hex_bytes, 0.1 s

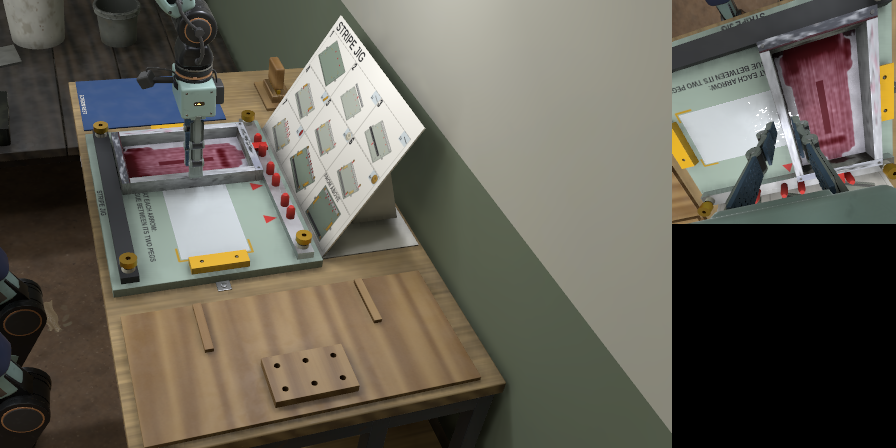R -166 867 1210, 0 100 0, -32 0 95, 28. Base. Camera 943, 7 63 77, 99 -12 0

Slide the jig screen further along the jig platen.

7FF809820800800800CB8800800800
